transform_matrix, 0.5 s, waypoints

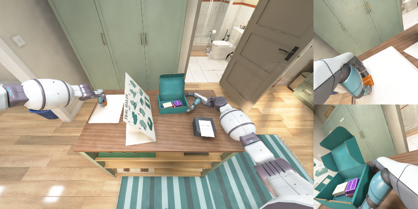R 740 -228 886, -7 86 -50, 100 8 -1, 119, tips 22 -22 147, 30 142 146, 6 141 148. L 754 439 875, 3 1 -100, -99 -15 -3, 31, tips 21 -31 154, 30 -82 155, 5 -83 155. Base. Head 0 47. Camera 109 0 1546, 68 0 -73, 0 -100 0
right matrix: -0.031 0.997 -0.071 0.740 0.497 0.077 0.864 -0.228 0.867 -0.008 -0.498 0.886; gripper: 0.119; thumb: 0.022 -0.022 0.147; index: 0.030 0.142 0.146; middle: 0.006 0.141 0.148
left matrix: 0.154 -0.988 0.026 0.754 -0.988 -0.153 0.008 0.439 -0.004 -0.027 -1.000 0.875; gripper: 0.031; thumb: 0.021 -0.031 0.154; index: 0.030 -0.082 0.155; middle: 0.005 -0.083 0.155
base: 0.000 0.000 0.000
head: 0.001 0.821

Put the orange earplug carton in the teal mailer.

right matrix: -0.026 0.998 -0.064 0.741 0.498 0.068 0.864 -0.228 0.867 -0.009 -0.499 0.887; thumb: 0.023 -0.013 0.150; index: 0.030 0.138 0.148; middle: 0.006 0.138 0.148
left matrix: 0.152 -0.988 0.030 0.752 -0.988 -0.152 0.002 0.439 0.003 -0.030 -1.000 0.936; gripper: 0.016; thumb: 0.022 -0.045 0.151; index: 0.030 -0.073 0.153; middle: 0.006 -0.078 0.154
